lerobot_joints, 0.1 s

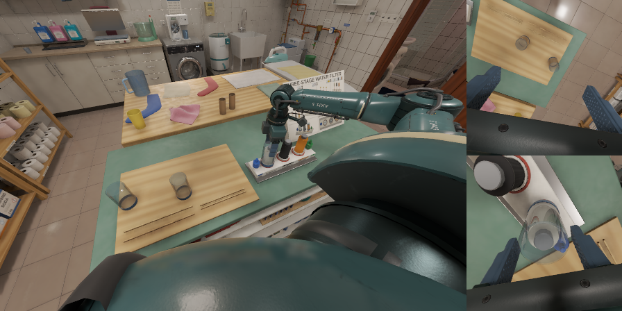R joints 61 81 -71 104 -96 82 146, 396 -429 134, 1 2 -100, -84 54 0, 68. L joints 149 3 -119 57 151 -107 47, 416 29 569, 0 0 -100, 0 100 0, 110. Torso joints 495. Base. Head -34 46. Camera 96 -45 564, 57 -39 -72, -57 -82 0
{"right_j1.pos": 61.4, "right_j2.pos": 80.7, "right_j3.pos": -70.6, "right_j4.pos": 104.1, "right_j5.pos": -95.6, "right_j6.pos": 81.6, "right_j7.pos": 145.6, "right_grip.pos": 62, "left_j1.pos": 149.4, "left_j2.pos": 3.0, "left_j3.pos": -119.5, "left_j4.pos": 56.9, "left_j5.pos": 150.9, "left_j6.pos": -107.0, "left_j7.pos": 47.1, "left_grip.pos": 100, "t1.pos": 495.2, "forward.pos": 0.0, "left.pos": 0.0, "turn_left.pos": 0.0, "pan.pos": -34.4, "tilt.pos": 45.8}

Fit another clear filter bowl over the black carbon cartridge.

{"right_j1.pos": 62.1, "right_j2.pos": 80.7, "right_j3.pos": -70.1, "right_j4.pos": 104.5, "right_j5.pos": -95.4, "right_j6.pos": 83.0, "right_j7.pos": 145.0, "right_grip.pos": 62, "left_j1.pos": 149.5, "left_j2.pos": 3.1, "left_j3.pos": -119.5, "left_j4.pos": 56.9, "left_j5.pos": 150.9, "left_j6.pos": -107.0, "left_j7.pos": 47.1, "left_grip.pos": 100, "t1.pos": 495.1, "forward.pos": 0.1, "left.pos": -0.3, "turn_left.pos": 0.0, "pan.pos": -34.3, "tilt.pos": 45.7}
